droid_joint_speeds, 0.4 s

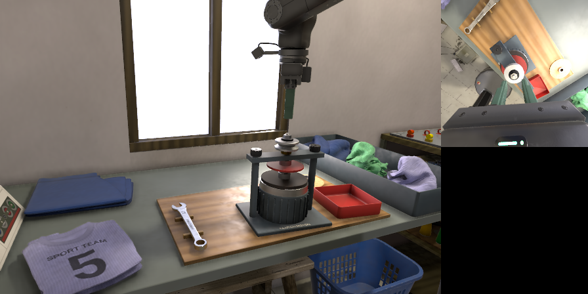R joints -20 34 78 0 68 152, 568 110 299, 0 0 -100, 74 -67 0, 31. Torso joints 501. Base. Camera -19 618 423, 85 -45 -28, -47 -88 2

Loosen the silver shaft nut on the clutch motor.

[0.00, 0.02, 0.04, 0.00, -0.06, 0.00, 0.72, 0.000, 0.000, 0.000, 0.000]
